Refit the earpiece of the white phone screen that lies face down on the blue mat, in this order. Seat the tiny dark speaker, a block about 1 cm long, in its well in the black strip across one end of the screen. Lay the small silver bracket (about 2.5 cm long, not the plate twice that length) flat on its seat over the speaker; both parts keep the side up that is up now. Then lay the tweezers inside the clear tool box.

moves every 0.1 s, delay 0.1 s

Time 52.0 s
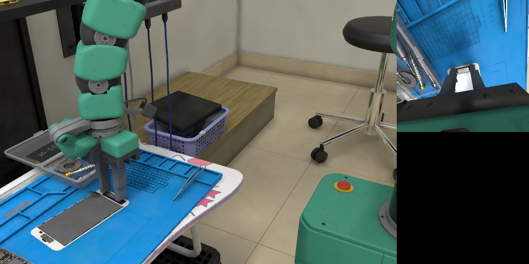C527 R461613409500600500578500437031e496497416

R501487500
R501489500500500500500
R500493500
R499496500
hold
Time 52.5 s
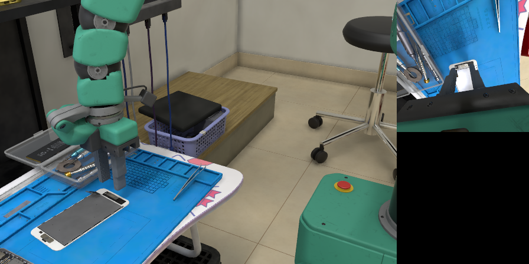C527 R461608409500600500578500437031e496493416

R500498500
hold
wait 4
R503491500498498502513
R508483501495496503500
R522482504494496504500
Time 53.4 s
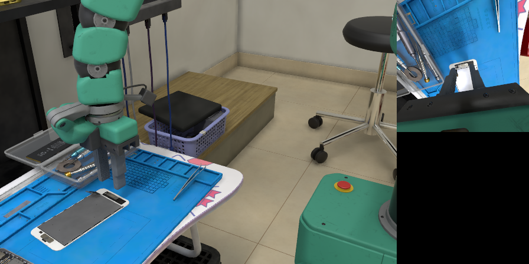C527 R462606409498600498579500438036e498488418

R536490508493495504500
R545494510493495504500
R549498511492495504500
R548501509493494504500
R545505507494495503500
